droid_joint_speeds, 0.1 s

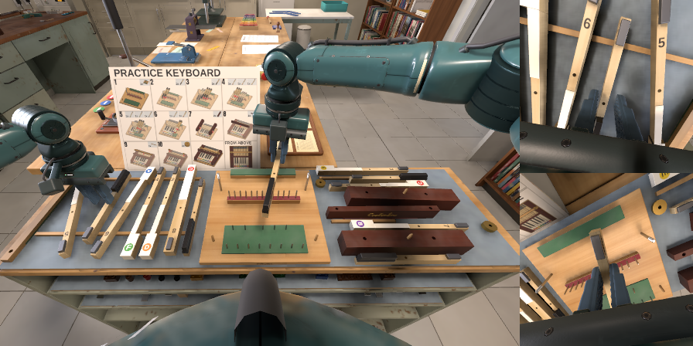R joints 101 15 -103 78 103 -83 -108, 513 -43 143, -1 0 -100, -21 -98 0, 11. L joints 57 66 -58 96 78 -92 26, 452 389 61, 0 -1 -100, 0 100 -1, 23. Torso joints 356. Base. Head 0 45. Camera 111 0 487, 71 0 -70, 0 -100 0

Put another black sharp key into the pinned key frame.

[-0.19, -0.71, -0.03, -0.77, -0.01, 0.05, -0.63, 1.00, 0.01, 0.00, 0.00, 0.01, 0.00, -0.01, 0.01, 0.79, -0.003, 0.000, 0.000, 0.00, 0.00, 0.00]
